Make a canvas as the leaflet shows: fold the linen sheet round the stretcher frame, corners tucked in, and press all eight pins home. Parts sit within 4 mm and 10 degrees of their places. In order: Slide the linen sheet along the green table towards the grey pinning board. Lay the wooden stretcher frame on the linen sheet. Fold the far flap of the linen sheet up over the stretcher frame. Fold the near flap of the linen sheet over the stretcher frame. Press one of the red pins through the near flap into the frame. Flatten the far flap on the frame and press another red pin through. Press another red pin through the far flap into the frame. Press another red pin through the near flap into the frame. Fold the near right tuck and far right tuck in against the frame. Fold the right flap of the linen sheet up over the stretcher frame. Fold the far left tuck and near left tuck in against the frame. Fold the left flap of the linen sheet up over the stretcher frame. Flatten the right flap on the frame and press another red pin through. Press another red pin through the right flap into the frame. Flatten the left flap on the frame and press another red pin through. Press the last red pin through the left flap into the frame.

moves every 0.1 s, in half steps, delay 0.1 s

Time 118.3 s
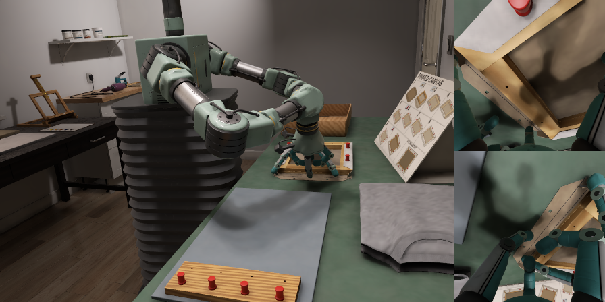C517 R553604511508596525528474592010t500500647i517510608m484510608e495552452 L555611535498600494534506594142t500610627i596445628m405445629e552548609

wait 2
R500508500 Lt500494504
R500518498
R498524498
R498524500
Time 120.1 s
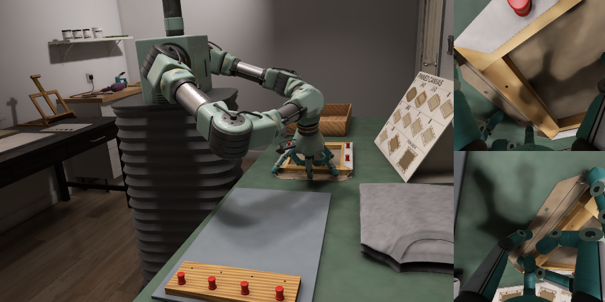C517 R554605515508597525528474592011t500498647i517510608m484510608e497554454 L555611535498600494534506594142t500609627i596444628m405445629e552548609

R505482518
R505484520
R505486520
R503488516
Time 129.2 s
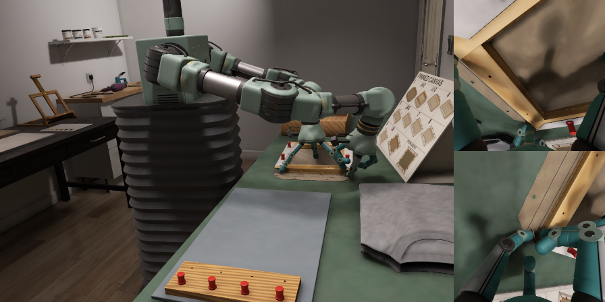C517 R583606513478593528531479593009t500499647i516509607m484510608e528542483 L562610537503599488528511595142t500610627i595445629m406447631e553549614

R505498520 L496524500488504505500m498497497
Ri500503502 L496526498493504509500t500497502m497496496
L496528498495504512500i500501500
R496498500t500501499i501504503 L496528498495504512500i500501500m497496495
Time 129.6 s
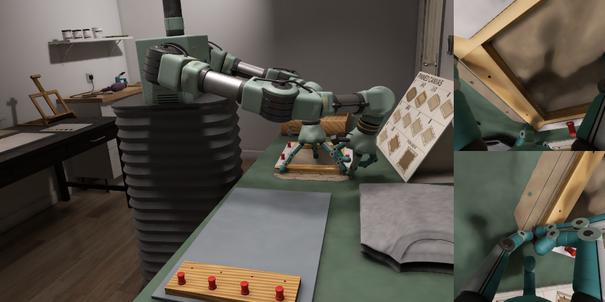C517 R584606515478593529531479593009t500499647i515508606m484510608e529542485 L562610537501599490528510596142t500610627i595445629m406446630e553549613

R490486477498500498500 L496526500493504509500t500496502i501500500m497497496
R479478457497500492500i502502504 Li501500500m497498497
R465478454497502482500t500502499i502501503
R451482461496504474500t500501500i501499500 Li499500500
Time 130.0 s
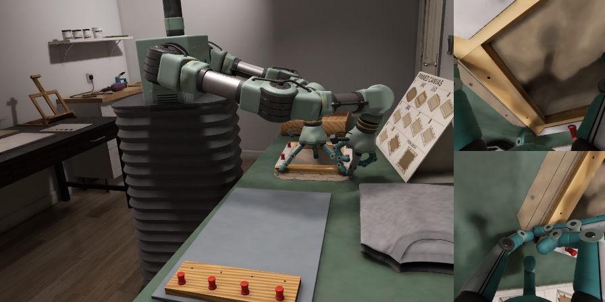C517 R583604512480594528531479593010t500500646i516511610m484510608e527541482 L562611537499600493528507596142t500609627i596445629m404443627e553548611

R434490475495506464500t500500501 L498520500m500501500
R421490482495506458500i500499498 Lm501502501
R399496495495504462500t500499500
R383506514498502472500 Li501499499m500502500
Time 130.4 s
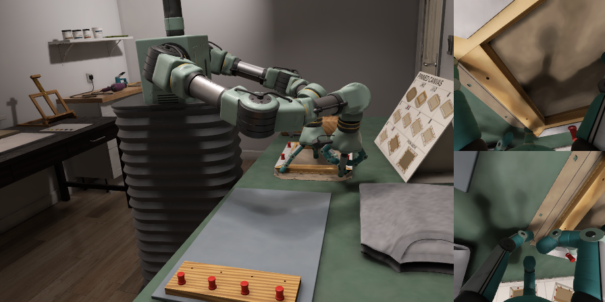C517 R574603507498597525530476592010t500500647i517510609m484510608e514545465 L562611537499600494528506596142t500609627i594445629m405444628e553548610

R382516528499502484500 Lt500496503m499502500
R396518533
R428514527 Lm497502499
R459508519
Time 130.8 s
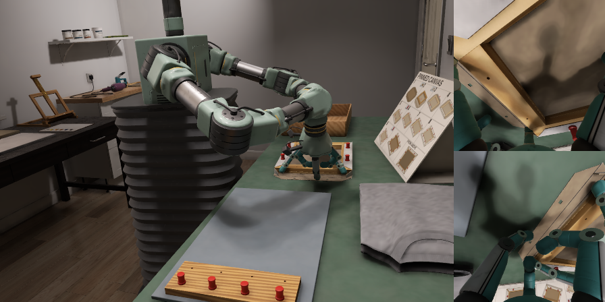C517 R557605510508597524529474592010t500500647i517510608m484510608e498551454 L562611537499600494528506596142t500610627i595445628m405444629e553548610

R483504509
L498518502
hold
hold
R501498508506498498500
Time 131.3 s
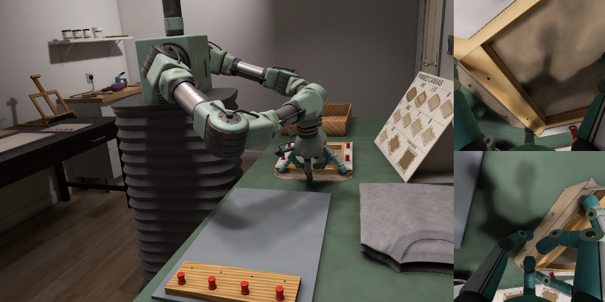C517 R553606511508597525529474592010t500500647i517510608m484510608e495552452 L562611537499600494528506596142t500610627i595445628m403445628e553548610

R503498516512500497500 Lt500495503m501502501
R506502522516500495500
R508508522518500495500 L498516502m501502501
R505514518 L498504500490502505500
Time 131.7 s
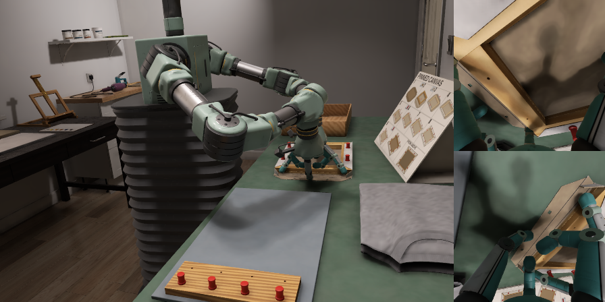C517 R554606513509595530528469591010t500500647i517510608m484510608e494554453 L562611537499600494528506596142t500610627i595445628m405445629e553548610

R503518512 L496492498496502504500
R501514508 L490480497500502502500t500495503
L482472495504502500500
L466474494506502500500m498499499
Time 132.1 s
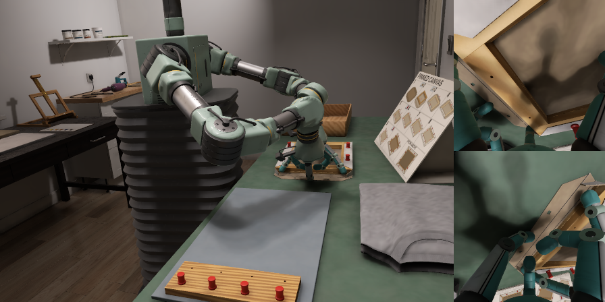C517 R555608515511593534527464589012t500504644i517510608m484510608e492556453 L561609536499600495529505596142t500605629i595445628m406447630e553546609

L454484495506500498500t500503499m498498498
Rt500496503 L454500495502500496500t500504498
Rt500495504 L466510498500500494500
Rt500494504 L482514499500500494500
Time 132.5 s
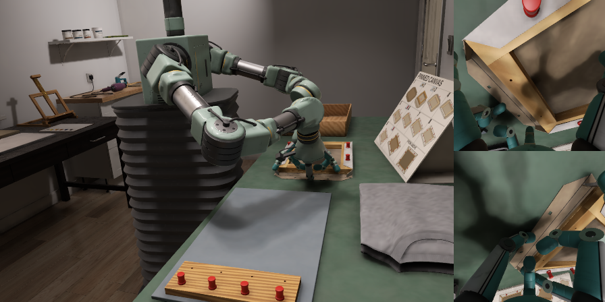C517 R555608515511593534527464589012t500504644i517510608m484510608e492556453 L555608536500600498529502596142t500608628i595445628m404446629e553545607

Rt500493505 L496510500500500494500t500501499
Rt500492505 L506504502498500494500m500499500
Rt500491505 L514500501496500494500
Rt500490505 L522496504494500494500
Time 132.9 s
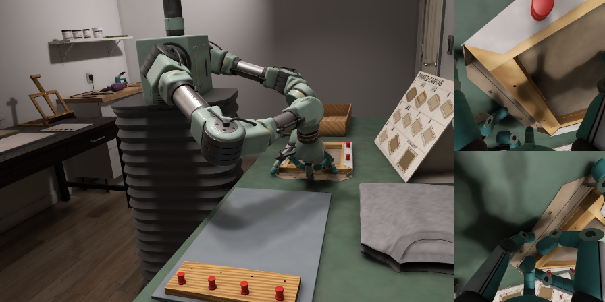C517 R555608515511593534527464589012t500504645i517510608m484510608e492556453 L555610535504600497529502596142t500609627i595445628m404445628e552546607

Rt500490506 L526494506494500494500
Rt500489506 L529494508
Rt500489506 L525496510
Rt500488506 L523498510498500498500
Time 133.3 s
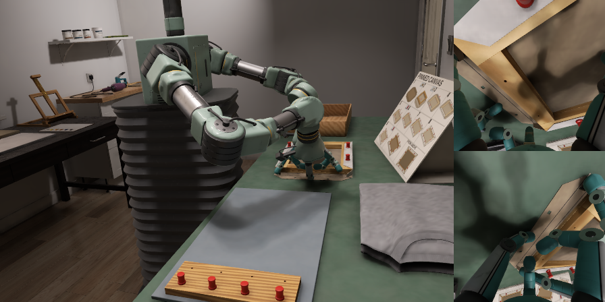C517 R555608515511593535527464589012t500503645i517510608m484510608e492556453 L559609536506600494529504596142t500609627i596444628m404445628e553546609

L519500509496500500500i499501501
Rt500487506 L513504507494500500500
L506508506490500503500
Rt500486507 L502510506488500503500i498502502
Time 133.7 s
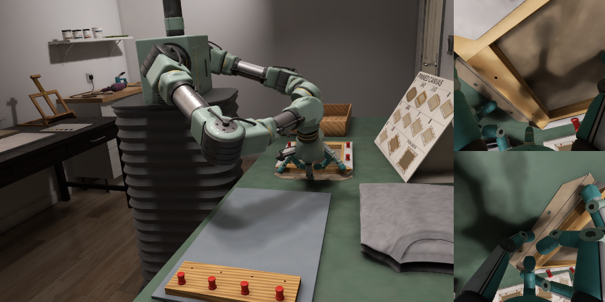C517 R555608515511593535527464589011t500502645i517510608m484510608e492556453 L561610536506600492529506595142t500609627i597444627m404445628e553547611

R496508504 L502512504488500503500
R498496500490500505500t500486507 L502514504488500501500
R506482496484500505500t500486507 L502518504488500503500i498502502
R529474482480500507500t500486507 L502520504i498502502
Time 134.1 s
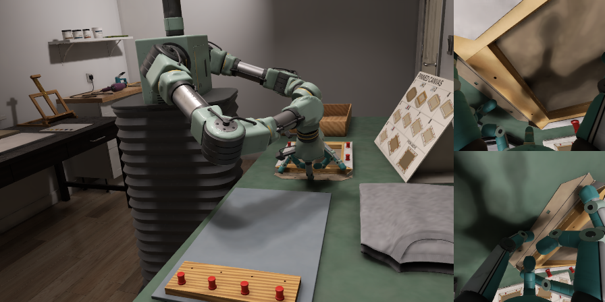C517 R555607515511594533527465590010t500501647i517510608m484510608e492556453 L561610536505599488529510595142t500610627i596444628m404445628e553549613

R558468466482500507500
R589472456489500509500t500494502
R607478454495498512500t500505497 Lt500499501
R610486468499498520500t500510495 Lt500498501
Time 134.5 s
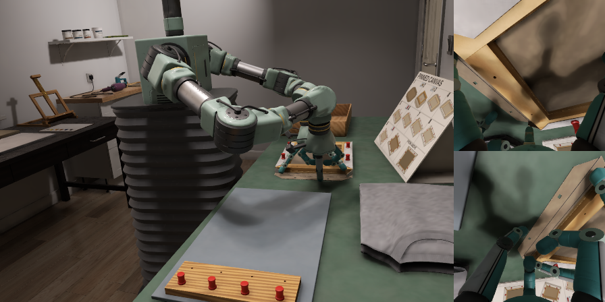C517 R563603510507596526528474592018t500488653i517510608m484510608e500551455 L561610536505599489528509596142t500610626i596445628m404445628e553549613

R603494485502496530500t500510495
R590498498502496534500
R577500505502496534500t500503498
R565502507502496530500
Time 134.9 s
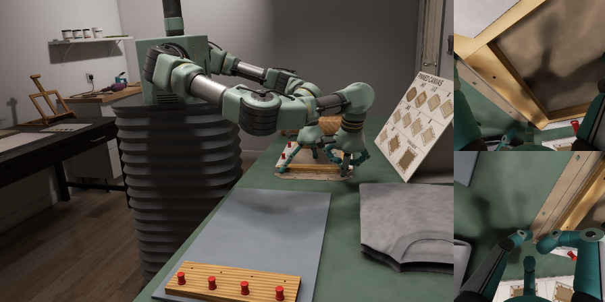C517 R579603507491596527530477593011t500499647i517510608m484510608e515544466 L561610536505599489528509596142t500610627i596445628m404445628e553548613

R547514517502498522500 Lt500498501
R530522528501498516500 Li498502502
R506522532501500508500
R490512531
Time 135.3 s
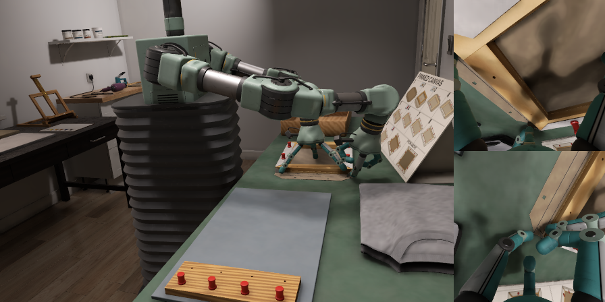C517 R586605509479594528531479593010t500500646i517510608m484510608e528540482 L561610536505599490528509596142t500609627i596445628m404445628e553548613

R482504529
R484500527
R494500526
R502500524
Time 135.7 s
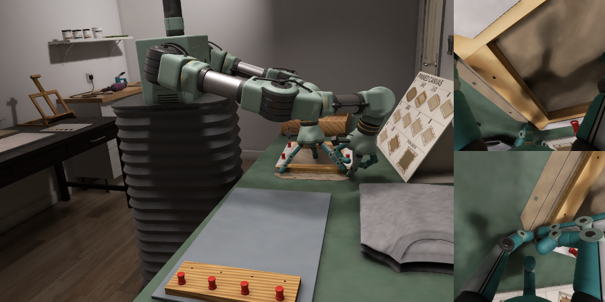C517 R584606513478593528531479593009t500500646i516509607m484510608e528541483 L561610536505599490528509596142t500609627i596445628m405445630e553548613

R506500522i500500501
R505500516 Lm497498496
Ri500500502
R500500506i501501502 Lm496498495
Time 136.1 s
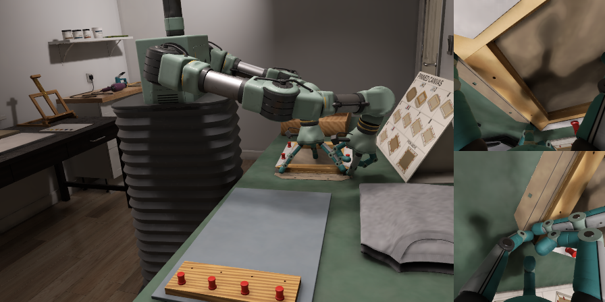C517 R585606516478593528532479593009t500500646i516509607m484510608e529541485 L561610536504599490528508596142t500609627i595444628m407446631e553548613

Lm495497495
Ri502501502 Lt500498502i499503502m495497495
Lm495497495
hold
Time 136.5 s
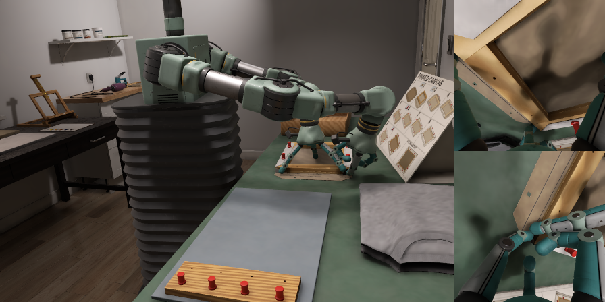C517 R585606516478593528532479593009t500500646i515510608m484510608e529541486 L561610536504599490528508596142t500610627i595444628m406444629e553548612

Rt500501500i502500502 Lt500497502
R498500504 L502520504490502505500m495499496
R500500504i502499502 L502522504495502510500
L502524504497502512500m496500496
Ri502499502 L502524504497502514500m498501498
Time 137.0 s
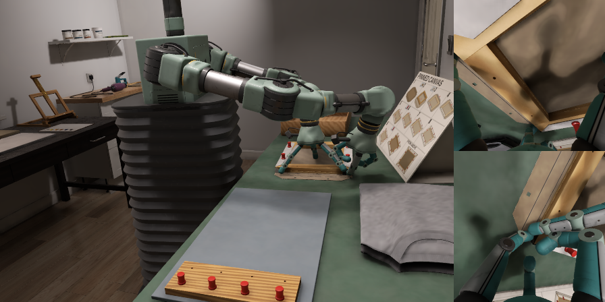C517 R585606517478593528532479593009t500500647i516510609m484510608e529541486 L561611536503600491528507596142t500610627i596445628m403443627e553548612

Ri502499501 Lt500496502
R498496496 Lm497500497
R492486476
R485478459500500496500i501500500
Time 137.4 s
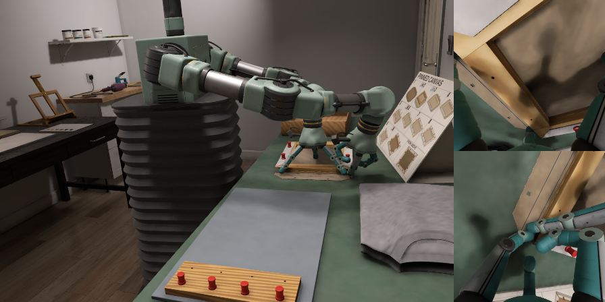C517 R585606516478593528532480593010t500500647i517509610m484510608e529541486 L561611537499600496528504596142t500609627i596445628m405446629e552547609

R471476454497502486500i500500499 Lt500497502m497498496
R457480463496502476500i499501499 Lm499498498
R440486476496504468500 Li497502503m499498499
R427488483495504460500i499500499
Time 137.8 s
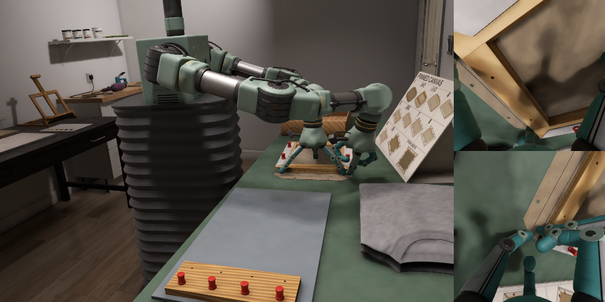C517 R581604510485595527531479593010t500500647i517509609m484510608e521542472 L561611537499600496527504596142t500609627i596445628m406446630e552547609

R412492498499506460500
R395502519506504466500
R387514540514504475500
R393524552517500485500
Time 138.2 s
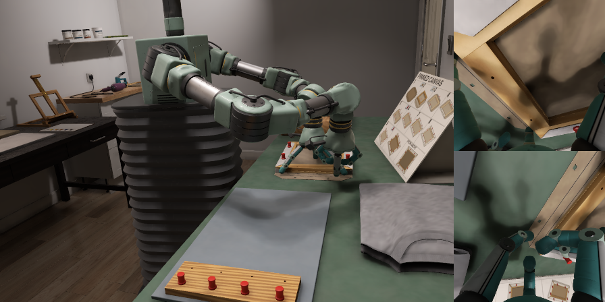C517 R570603508503597526529474592010t500500647i517509608m484510608e507547459 L561611537499600496527504596142t500609627i596445628m404444628e552547609

R413528548515500491500
R446530534 Li497502503
R475526520 L500518506
L503518508
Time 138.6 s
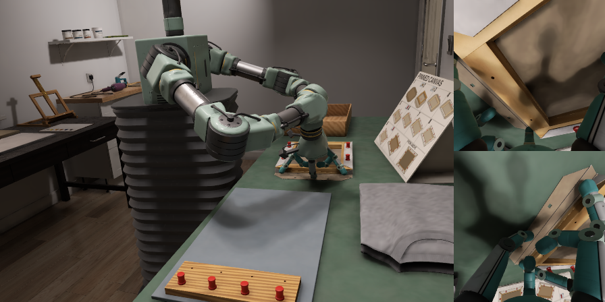C517 R556607516511594534527465590010t500502646i517509608m484510608e494556453 L561611537499600496528504596142t500609627i596445628m404444628e552547609

Rt500497502 L503518512i496502503
R498508504t500495503 L505518514
Rt500493504 L505518514
Rt500492505 L505518512t500498502i498502502
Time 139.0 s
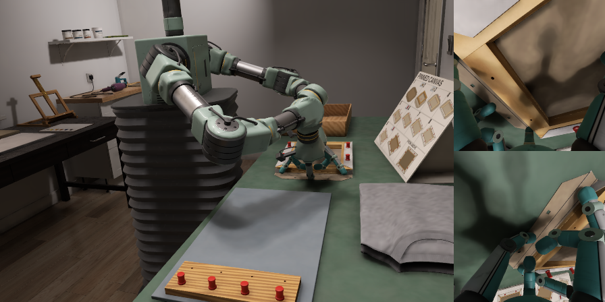C517 R555608516511593534527464589013t500505644i517509608m484510608e493556453 L561611537499600496528504596142t500608627i594445629m404444628e553547609

R498500504496500504500t500491505 L505518510
R498490502488500507500t500490506 L503518508i499502501
R496484494482500507500t500489506
R493484482480500507500t500489506 Lt500499502i500501501
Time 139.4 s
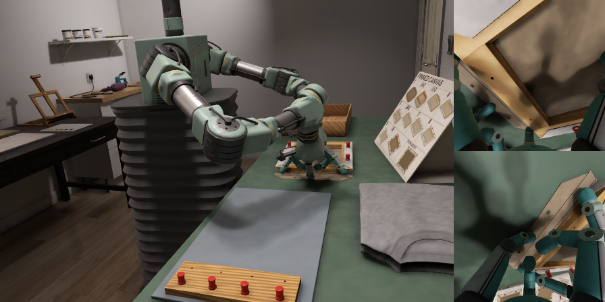C517 R555608516511594533527465590012t500504644i517509608m484510608e494556454 L561611537499600496528505596142t500608627i594445630m404444628e553547609

R492488476t500490504
R493494480t500493503 Li500501500
Rt500499500
Li500501500
